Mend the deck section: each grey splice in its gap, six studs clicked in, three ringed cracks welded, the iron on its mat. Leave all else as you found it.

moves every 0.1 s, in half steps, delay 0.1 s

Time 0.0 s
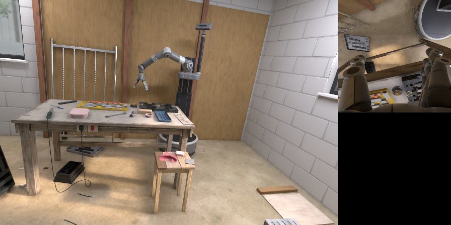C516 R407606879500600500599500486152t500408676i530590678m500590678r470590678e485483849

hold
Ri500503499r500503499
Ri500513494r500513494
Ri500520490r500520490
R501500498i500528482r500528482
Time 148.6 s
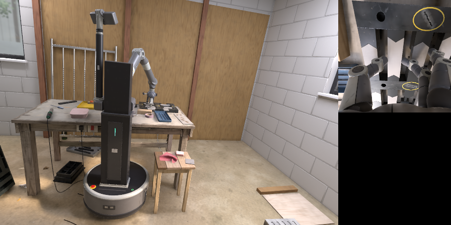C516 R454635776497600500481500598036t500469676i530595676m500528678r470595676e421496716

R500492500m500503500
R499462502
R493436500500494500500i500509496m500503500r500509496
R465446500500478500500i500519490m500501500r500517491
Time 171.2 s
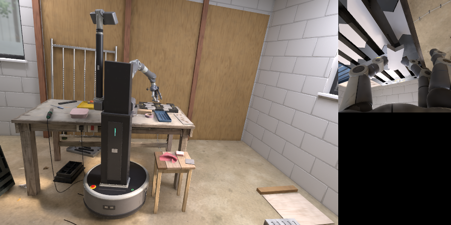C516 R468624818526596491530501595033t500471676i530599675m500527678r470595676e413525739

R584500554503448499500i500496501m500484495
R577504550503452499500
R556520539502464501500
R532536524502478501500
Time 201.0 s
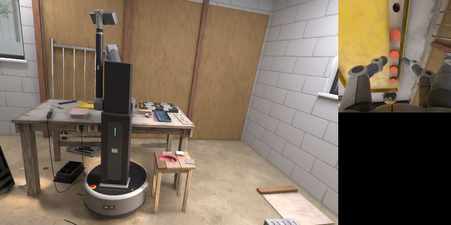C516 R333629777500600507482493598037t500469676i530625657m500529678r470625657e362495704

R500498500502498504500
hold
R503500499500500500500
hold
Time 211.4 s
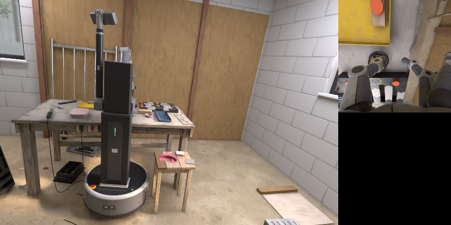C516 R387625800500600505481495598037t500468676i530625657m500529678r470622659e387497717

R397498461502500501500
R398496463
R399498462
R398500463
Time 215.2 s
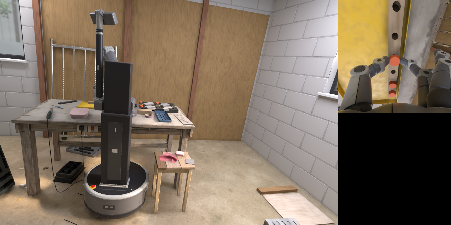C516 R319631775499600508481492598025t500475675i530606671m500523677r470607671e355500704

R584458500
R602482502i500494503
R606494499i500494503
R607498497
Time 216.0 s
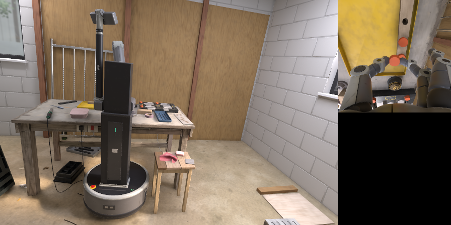C516 R361623775498600508481492598025t500475675i530595676m500523677r470603673e377486700

R609498499
R609500499
R608500500
R608500500
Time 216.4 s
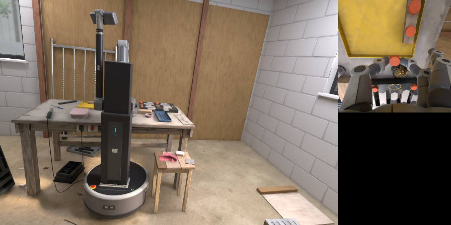C516 R385623774498600508481492598025t500475675i530595676m500523677r470603673e388483700

R608498500e537498504
R609498499e536500506
R609500499
R610500500
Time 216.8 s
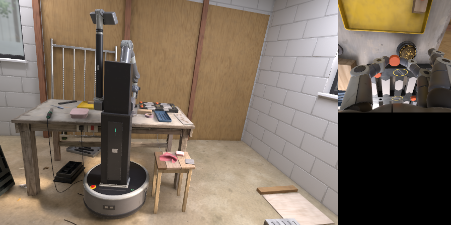C516 R409622774498600508481492598025t500475675i530595676m500523677r470603673e397482700

R609500501
R608498500
R609500499
R609500499
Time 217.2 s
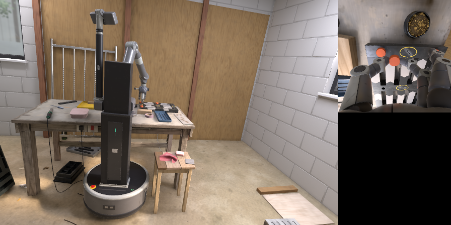C516 R433622774498600508481492598025t500475675i530595676m500523677r470603673e407484703

R608498500
R608498500
R608500500
R609500499
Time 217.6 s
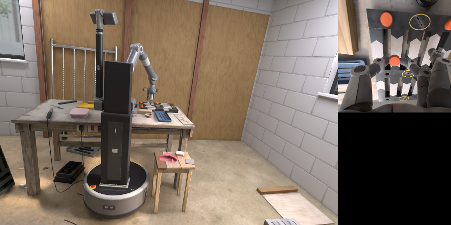C516 R457622773498600508481492598025t500475675i530595676m500523677r470603673e418487705

R603502500
R582518501
R554532500
R525522501
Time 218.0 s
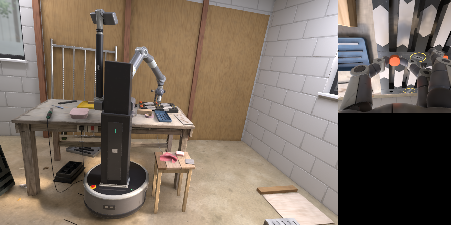C516 R478625773498600507481492598025t500475675i530595676m500523677r470603673e430492708

R507506500
hold
R498500499501500498500
hold
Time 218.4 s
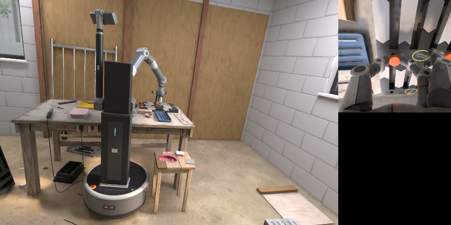C516 R480627773499600508481492598025t500474675i530595676m500523677r470603673e432494710

hold
hold
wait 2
R500508500
R501516498
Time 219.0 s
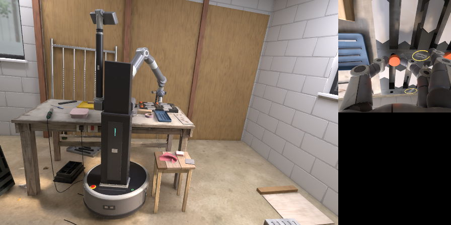C516 R480627773499600508481492598025t500474675i530595676m500523677r470603673e432494710

R501520498
R500516500
R500508500
R500502500
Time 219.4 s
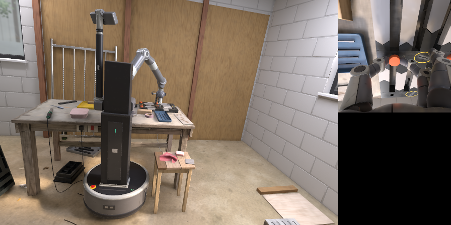C516 R480630773499600508481492598025t500474675i530595676m500523677r470603673e433496711

R500502500
hold
hold
hold
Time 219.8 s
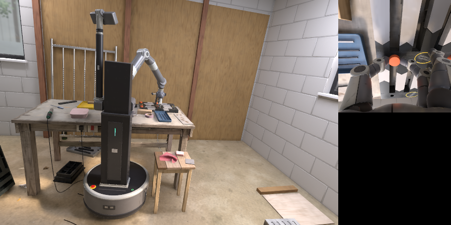C516 R480631773499600508481492598025t500474675i530595676m500523677r470603673e433496711

Rt500509497m500486496r500503498
R500498500499500502500t500499500m500499500r500501500
Rt500498500m500501500
R500500500500500500500t500497500m500502500
R500500500t500497500m500503500
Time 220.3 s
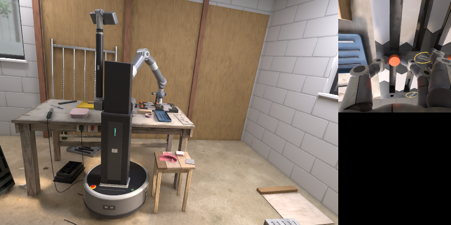C516 R480631773498600508481492598029t500472676i530595676m500525678r470603674e433496711

R500496500498500499500i500502499
R500486504492500498500i500505497r500503499
R497478512486500496500t500499500i500517491m500502500r500512492
R491484534488500497500t500499500i500519489r500512492
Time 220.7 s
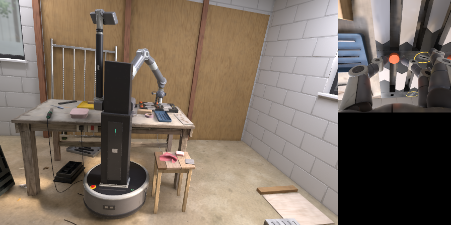C516 R480629773499600505481495598034t500470676i530596676m500527678r470604673e432496712

R488494554i500519488r500508494
R492514540t500499500i500513490m500501500r500510492
R497528512i500510492r500509492e499520521
R500520500i500507494r500509492e498512511
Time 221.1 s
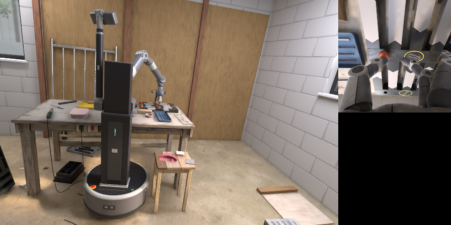C516 R478628781500600500481500598036t500469676i530618663m500529678r470614666e430501718

Rr500505496
R500518500r500503497
Rt500498502
R500514500r500505496
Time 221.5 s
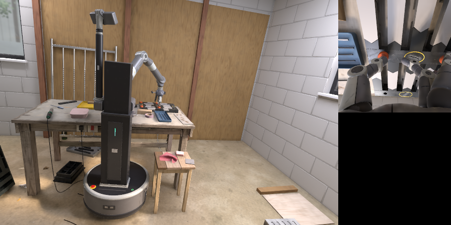C516 R478629781501600499481501598037t500469675i530624657m500529678r470619662e429502719

R500498500r500508493
R494482499t500498502
R464478497505500499500r500505496
R428486498505500496500t500501500
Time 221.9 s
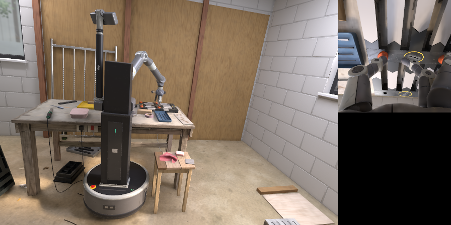C516 R478628782501600499481501598038t500468676i530624657m500529678r470623659e428501718

R406496501504500493500
R397498503504500490500t500501499
R397498500504500490500
R395498499502498492500
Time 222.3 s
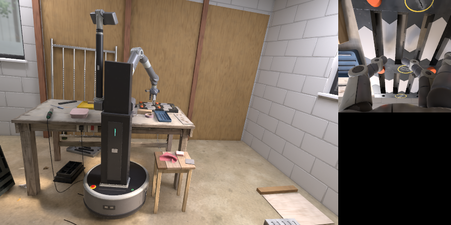C516 R459626782505600503481499598038t500468676i530624657m500529678r470625657e416494714

R397498500502498492500
R396498502502500492500
R394498501502500492500
R397498500502500492500
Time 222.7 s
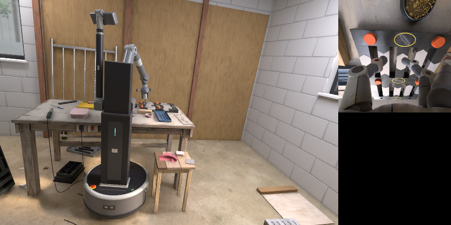C516 R436625782512599505481497598038t500468676i530624657m500529678r470625657e401490711

R397498500504498493500
R397498500504498493500e426500483
R396498502504500490500e423504484
R394500501504500490500e431506483
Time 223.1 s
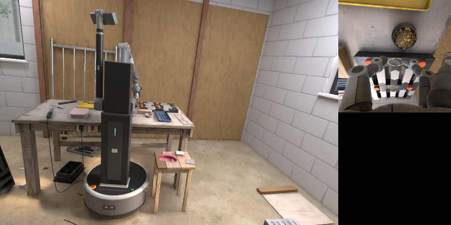C516 R413625782517598508480495598038t500468676i530624657m500529678r470625657e386488707

R394500501502500492500e433510483
R397498500502498492500
R397498500502498492500
R397498500504500493500
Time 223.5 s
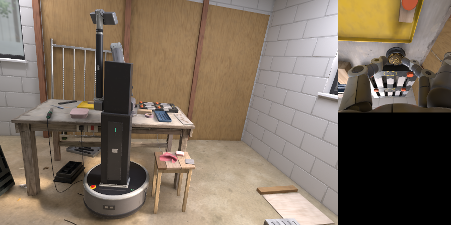C516 R390624783524597510480494598038t500468676i530624657m500529678r470625657e371490703

R396498502505500491500
R401504501504498490500
R425522501
R455536501502500497500
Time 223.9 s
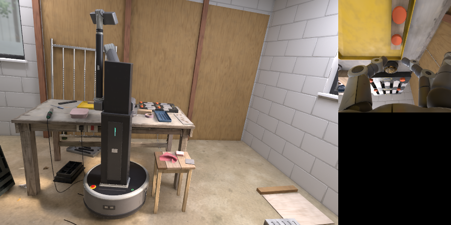C516 R367624783530594513479493597038t500468676i530624657m500529678r470625657e357495700

R481528500
hold
hold
hold
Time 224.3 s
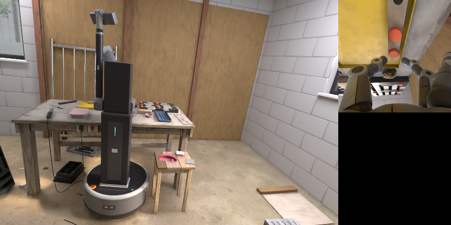C516 R361629783532594514479492597038t500468676i530624657m500529678r470625657e352499701

R500500500
hold
hold
R498514499
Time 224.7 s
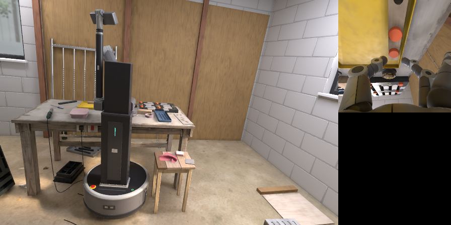C516 R361629783532594514479492597038t500468676i530624657m500529678r470625657e352499701

R497530501
R499532502
R500524500t500504500m500496500
R501512498t500505500m500495500
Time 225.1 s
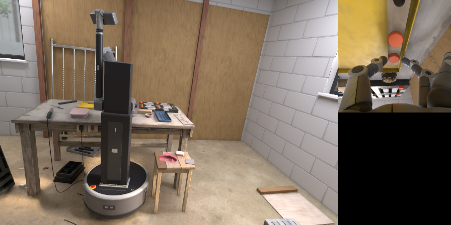C516 R361635784532594514479493597038t500468676i530624657m500529678r470625657e351502703

Rm500495500
R501504498499500502500t500505500m500495500
Rt500501500m500499500
Rt500507498i500498502m500490497r500497502
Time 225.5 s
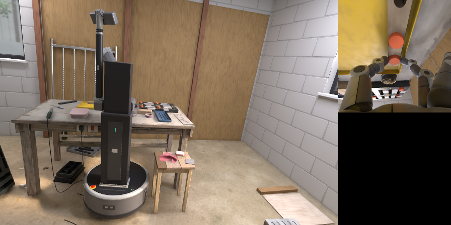C516 R361636783531594514479492597029t500473676i530624657m500525678r470625657e351502703

Rt500513495i500494505m500480492r500494505
R500502500t500519493i500493506m500472488r500493506
R500512500t500513496i500492506m500481493r500492506
R498520499t500507498i500492506m500490497r500492506
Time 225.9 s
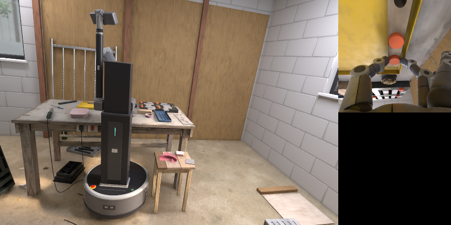C516 R361636783531594514479492597025t500474675i530619662m500523677r470619662e351502703

R498508499t500508498i500492506m500487496r500492506
R500492500t500510497i500492505m500483494r500492505
R505460503t500512496i500492505m500480493r500492505
R517430506501498498500t500511496i500492505m500482494r500492505
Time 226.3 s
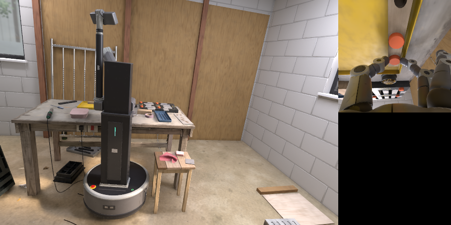C516 R361635783531594514479493597026t500474675i530609669m500523677r470609669e351502703

R550434514500494500500t500509497i500492505m500486496r500492505
R581458524500492500500t500508498i500492504m500488497r500492505
R601482531498492499500t500510497i500495503m500485495r500494503
R605494531498490499500t500511496i500497501m500481493
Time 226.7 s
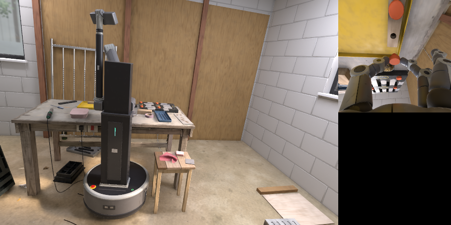C516 R374623787531594516474492596026t500474675i530600674m500524677r470600674e359495701

R605500531500488500500t500513496i500497501m500478492
R606500530500490500500t500515494i500498501m500476490r500498501
R606498530500490500500t500517494i500497501m500474489r500497501
R605498531502490501500e550500526
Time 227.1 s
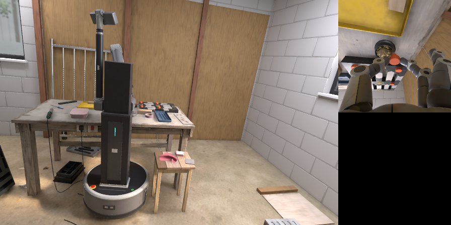C516 R398623794529594517466493594025t500474675i530597675m500523677r470597676e371493707

R605498531503490499500t500518494m500473489e553502525
R605498531501488498500e560504528
R605498531500488500500e564506525
R605498531502490501500e567508525
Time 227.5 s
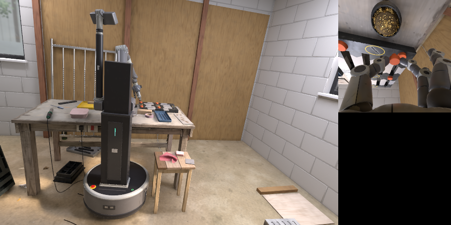C516 R421623801528594520458493590025t500475675i530595676m500523677r470594676e384493713

R606500530502490501500
R607498532500488500500
R607498532500488500500
R605498531502490501500
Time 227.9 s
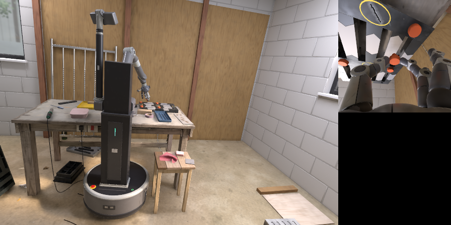C516 R444622808526594522450494587025t500475675i530595676m500523677r470594676e399496718

R603500530502490501500t500517494m500474490
R605500531503490499500
R605500531503490499500
R606498530502488501500
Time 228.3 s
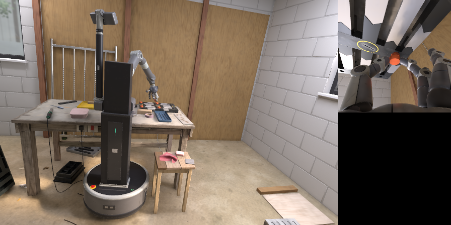C516 R468622815524594524444493582025t500475675i530595676m500523677r470594676e416501722

R608498531502488501500
R608498531501490498500
R605500531501490498500
R602500532502490501500
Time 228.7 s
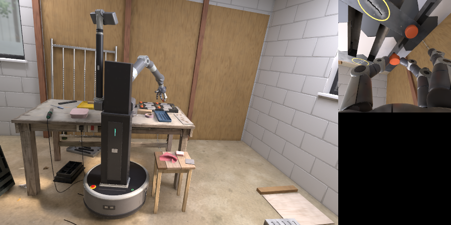C516 R491622821522594526437494577025t500475675i530595676m500523677r470594676e433511725

R603500530502490501500
R597500529503490499500
R577514524503492499500
R556530516503494499500
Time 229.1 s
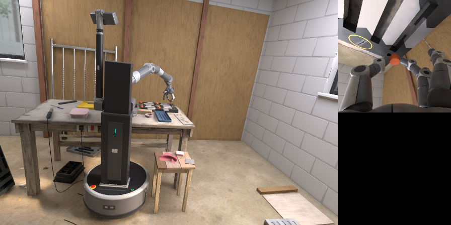C516 R513622828519594527431493572025t500475675i530595676m500523677r470594676e448528728

R530526509
R510508504t500515495m500477491
Rt500513495i500499500m500479492r500499500
R500500500t500508498i500498501m500487496
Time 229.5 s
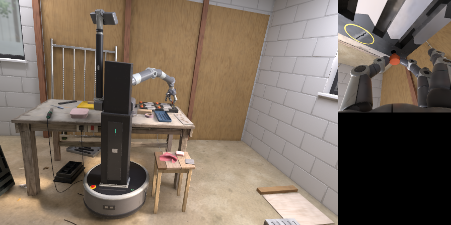C516 R519626829519594529430492571025t500475675i530595676m500523677r470594676e453538729

Rt500507498i500499500m500489497
Rm500488496
Ri500501500m500488496r500501500
hold
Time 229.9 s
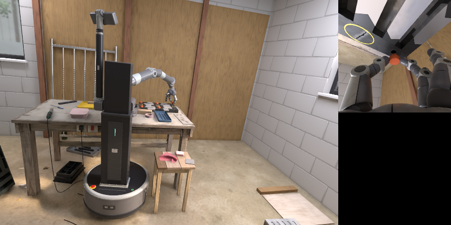C516 R519627829519594529430492571027t500474675i530593676m500524678r470594676e453538729

hold
R499506497
R498512496
R499516497
R500514500
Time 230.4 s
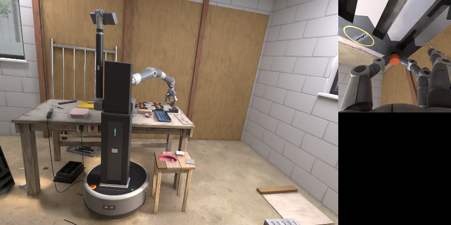C516 R518628829519594529430492571027t500474675i530594677m500524678r470594676e453538729

R500514500
R500510500
hold
hold
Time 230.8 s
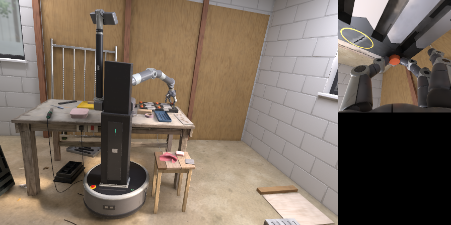C516 R519631829519594529430492571027t500474675i530594677m500524678r470594676e453539729

Rt500504499m500494498
Rt500499500m500499500
Rt500498500m500501500
Rt500497500m500502500
Rt500496500m500503500
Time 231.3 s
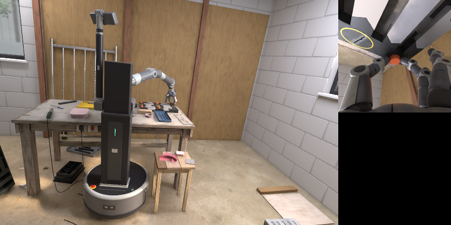C516 R518631829519594529430493571029t500473675i530594677m500526678r470594676e453539729

hold
hold
Rt500497501
Rt500497501
Rt500496501
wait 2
R499486502497498501500t500496501
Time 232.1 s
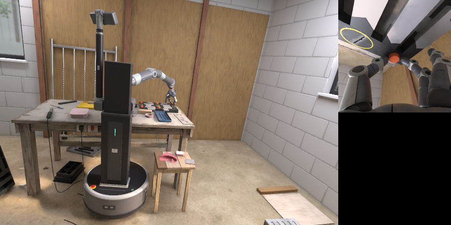C516 R518631829519594529430493571035t500471675i530594677m500529678r470594676e453539729

R497460505493498503500
R496454510492500505500t500499500i500511494r500511494
R496476510491500506500t500501500i500519490r500519489
R493498507491500506500i500524485r500523486
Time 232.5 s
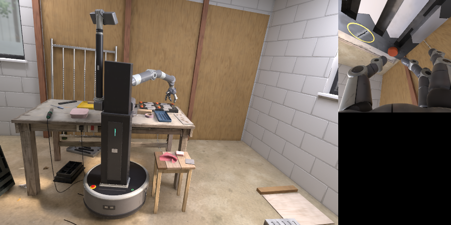C516 R518624830516596525430494571038t500468676i530599674m500529678r470599674e453542730

R493504503i500516489r500519487
R496500500497500501500r500513491
Rr500508494
Ri500506495
